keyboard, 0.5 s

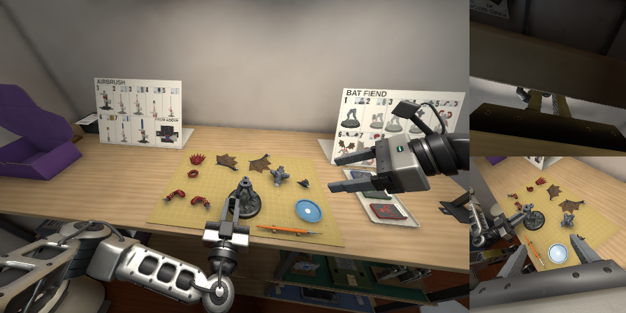R 233 255 244, -59 71 39, 55 0 84, 85. L -8 407 266, 13 0 99, -99 0 13, 19. Base. Head 0 40. Camera 453, 0 65 76, 100 0 0

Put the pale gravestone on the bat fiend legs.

L> f1 z15
